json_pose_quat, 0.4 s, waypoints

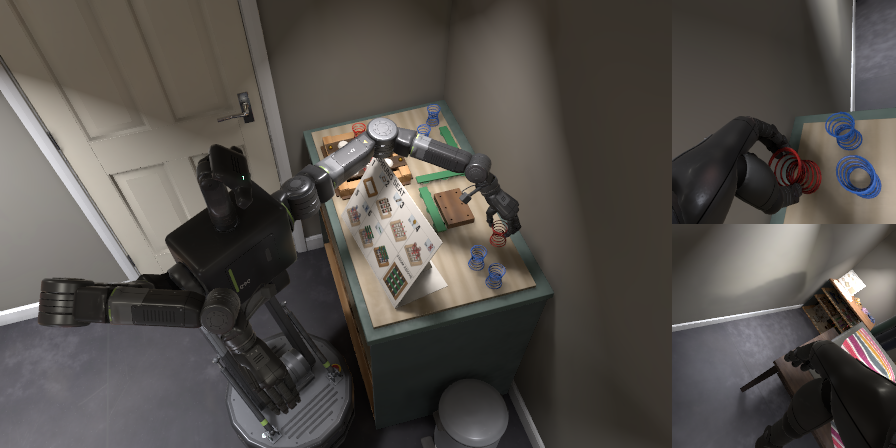R 398 -174 463, 0 0 -100, 100 0 0, 96, tips 15 -12 123, 21 106 124, 4 106 125, -13 107 122, -28 104 102. L 387 688 162, 4 1 -100, -99 -13 -4, 40, tips 15 -19 124, 24 -74 126, 7 -75 125, -9 -41 57, -21 -41 52. Base. Camera 890 -346 1607, -49 38 -79, 69 72 -8
{"right": {"position": [0.398, -0.174, 0.463], "rotation": [0.001, -0.707, -0.707, 0.000], "gripper": 0.096, "thumb": [0.015, -0.012, 0.123], "index": [0.021, 0.106, 0.124], "middle": [0.004, 0.106, 0.125], "ring": [-0.013, 0.107, 0.122], "little": [-0.028, 0.104, 0.102]}, "left": {"position": [0.387, 0.688, 0.162], "rotation": [0.015, -0.751, 0.660, -0.010], "gripper": 0.040, "thumb": [0.015, -0.019, 0.124], "index": [0.024, -0.074, 0.126], "middle": [0.007, -0.075, 0.125], "ring": [-0.009, -0.041, 0.057], "little": [-0.021, -0.041, 0.052]}, "base": [0.000, 0.000, 0.000]}

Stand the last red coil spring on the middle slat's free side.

{"right": {"position": [0.397, -0.174, 0.463]}, "left": {"position": [0.266, 0.687, 0.183], "rotation": [0.033, -0.701, 0.712, -0.034], "gripper": 0.025, "thumb": [0.016, -0.033, 0.122], "index": [0.023, -0.067, 0.124], "middle": [0.006, -0.067, 0.123], "ring": [-0.011, -0.042, 0.056]}}
